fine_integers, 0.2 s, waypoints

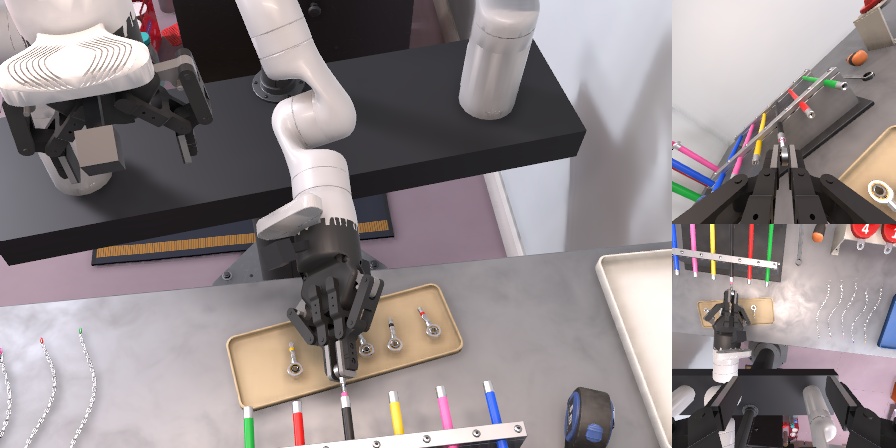R 421 -185 1155, 0 0 -100, 0 -100 0, 85. L 520 -30 897, 98 -12 -14, -18 -71 -68, 8. Camera 836 -104 1609, -56 13 -82, 23 97 -1
42093,-18524,115483,-31412,-4,-11,8530,52004,-3021,89717,-19060,8924,-17460,845

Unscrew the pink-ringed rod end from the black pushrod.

42087,-18519,115485,-31414,-4,-3,8533,52020,-3024,89731,-21108,6735,-18796,588
